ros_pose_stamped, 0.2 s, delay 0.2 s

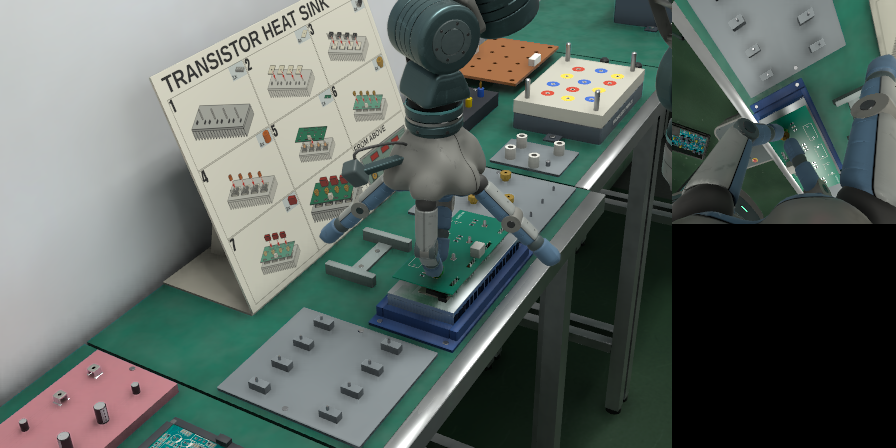R 396 317 85, 0 0 -100, 38 -93 0, 8, tips 0 -14 157, 124 0 138, 0 13 157, -124 0 138. Camera -91 1048 659, 56 -65 -51, -78 -62 -6
pose: {position: {x: 0.3962, y: 0.3171, z: 0.0854}, orientation: {x: 0.982, y: 0.191, z: -0.001, w: 0.001}}
gripper: {position: 0.0077}
thumb: {thumb_x: 0.0000, thumb_y: -0.0136, thumb_z: 0.1572}
index: {index_x: 0.1238, index_y: 0.0000, index_z: 0.1384}
middle: {middle_x: 0.0000, middle_y: 0.0132, middle_z: 0.1575}
ring: {ring_x: -0.1239, ring_y: 0.0000, ring_z: 0.1382}

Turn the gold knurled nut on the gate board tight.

pose: {position: {x: 0.3967, y: 0.3164, z: 0.0853}, orientation: {x: 0.792, y: 0.610, z: 0.000, w: 0.001}}
gripper: {position: 0.0080}
thumb: {thumb_x: 0.0000, thumb_y: -0.0132, thumb_z: 0.1573}
index: {index_x: 0.1240, index_y: 0.0000, index_z: 0.1380}
middle: {middle_x: 0.0000, middle_y: 0.0130, middle_z: 0.1576}
ring: {ring_x: -0.1238, ring_y: 0.0000, ring_z: 0.1387}
